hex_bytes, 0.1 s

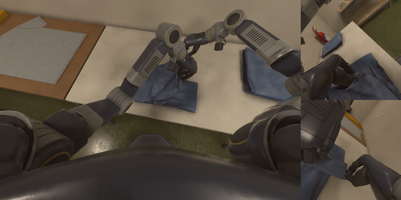R 192 469 473, -10 99 3, -93 -11 35, 0, tips 16 38 125, 22 53 126, 9 52 127, -12 47 122, -28 49 109. L 159 470 324, -5 100 1, -99 -5 13, 0, tips 15 -39 125, 21 -49 125, 6 -49 127, -13 -47 121, -27 -49 110. Base. Head 0 66. Camera 1458, 0 91 40, 100 0 0

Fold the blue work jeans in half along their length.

7F378B8657B68047D2FFF8008008008008008008008008008008008008008008008067918647AF80082AFFF800800800800800800800800800800800800800800800800800800800800
